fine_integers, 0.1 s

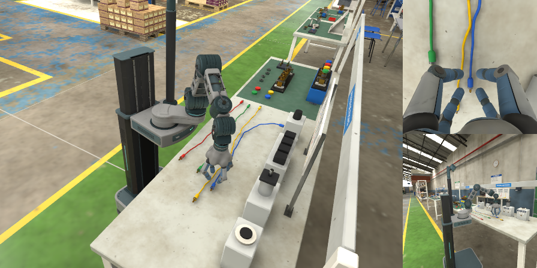R 512 -128 53, 0 -1 -100, 89 -46 0, 43, tips 0 -31 157, 32 0 158, 0 32 157, -31 0 157. Base. Camera 919 -820 866, -47 65 -60, 77 64 8
51207,-12784,5329,26808,16310,-90,4345,0,-3080,15745,3156,0,15753,0,3165,15745,-3125,0,15749,0,0,0

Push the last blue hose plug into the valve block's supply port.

51715,-13864,3721,26929,16220,20,4043,0,-2980,15745,2968,0,15751,0,2980,15745,-2940,0,15748,-10,0,2
